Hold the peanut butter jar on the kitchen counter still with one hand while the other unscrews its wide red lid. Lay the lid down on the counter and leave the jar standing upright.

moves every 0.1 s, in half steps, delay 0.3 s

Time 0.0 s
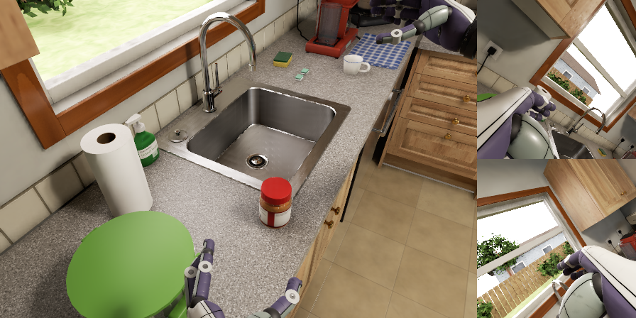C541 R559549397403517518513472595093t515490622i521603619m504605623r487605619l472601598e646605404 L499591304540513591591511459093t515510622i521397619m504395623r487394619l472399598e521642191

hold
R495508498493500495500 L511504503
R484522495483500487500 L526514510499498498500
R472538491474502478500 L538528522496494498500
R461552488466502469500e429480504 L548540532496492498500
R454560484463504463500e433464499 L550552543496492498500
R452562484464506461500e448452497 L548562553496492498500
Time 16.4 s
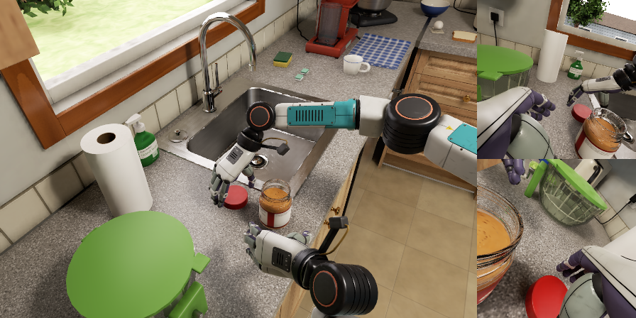C541 R491659397500600500420500440093t515494622i521601620m504603623r487599620l472595602e585601390 L515641353515562577598500481093t515510622i521396619m504395623r488394620l472399598e522663247

R519432517520500539500r500503499
R522432522524500542500
R523434524524500542500
R521442525519500538500
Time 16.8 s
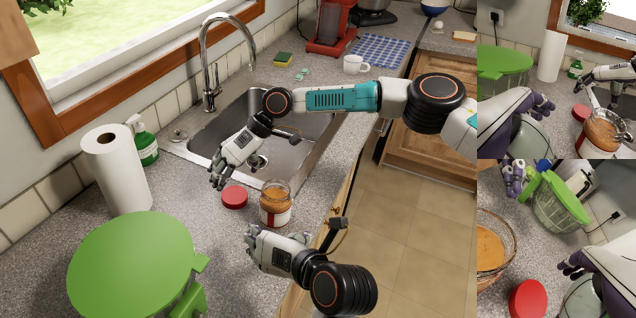C541 R493645400481598510421491439093t515490622i521603619m504605623r488604620l472601599e596593395 L515641352515562577598500481093t515510622i521396619m504395623r488394620l472399598e522663247

R519454526516500532500e556500514
R516464521515500526500
R513472515512498521500
R510480513508498514500
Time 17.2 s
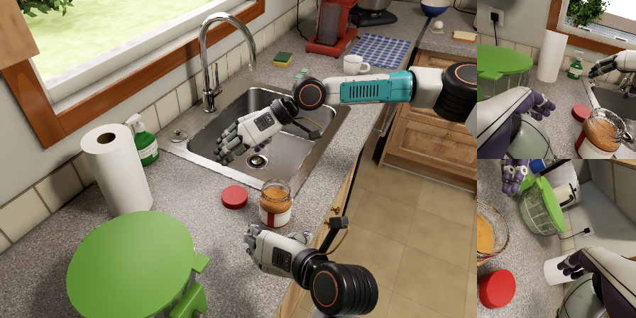C541 R497632406454585525425478437093t515490622i521603619m504605623r488606619l472601599e614591402 L515641353515562577598500481093t515510622i521396619m504395623r488394620l472399598e522663247

R506488510505500509500
R504494502503500505500
R502496499
hold
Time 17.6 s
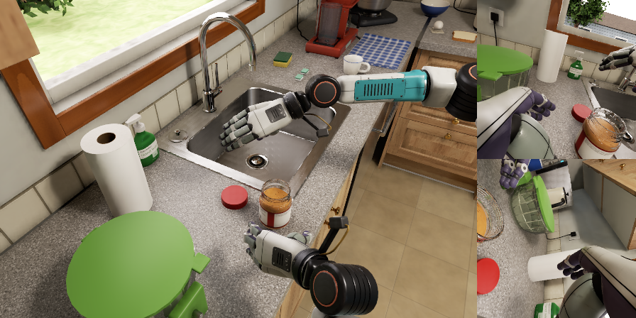C541 R499626410442575531429473435093t515490622i521603619m504605623r488606619l472601599e622592404 L515641353515562577598500481093t515510622i521396619m504395623r488394620l472399598e522663247

hold
hold
hold
hold
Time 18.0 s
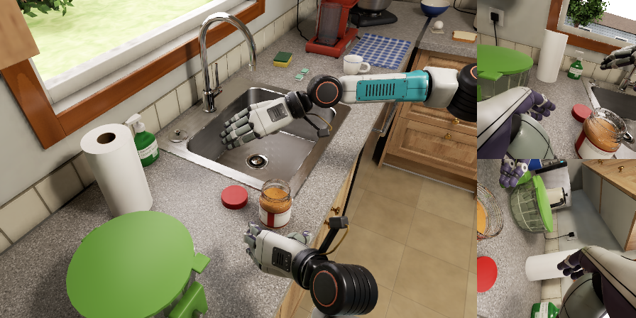C541 R499625410441574532430472435093t515490622i521603619m504605623r488606619l472601599e623592404 L515641353515562577598500481093t515510622i521396619m504395623r488394620l472399598e522663247

hold
hold
hold
hold
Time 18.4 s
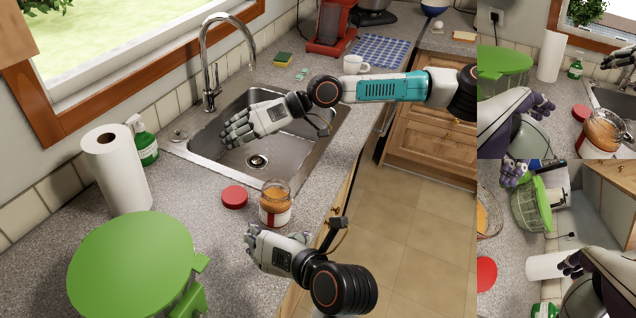C541 R499625410441574532430472435093t515490622i521603619m504605623r488606619l472601599e623592404 L515641353515562577598500481093t515510622i521396619m504395623r488394620l472399598e522663247

hold
hold
hold
hold
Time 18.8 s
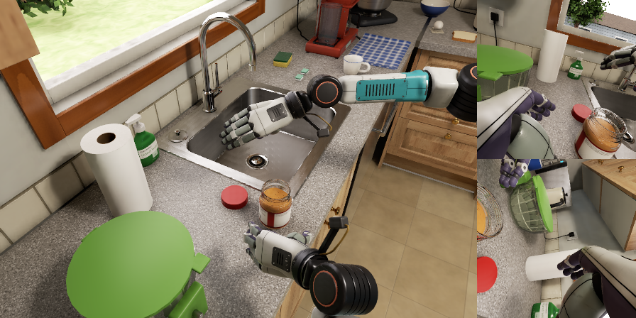C541 R499625410441574532430472435093t515490622i521603619m504605623r488606619l472601599e623592404 L515641353515562577598500481093t515510622i521396619m504395623r488394620l472399598e522663247

done
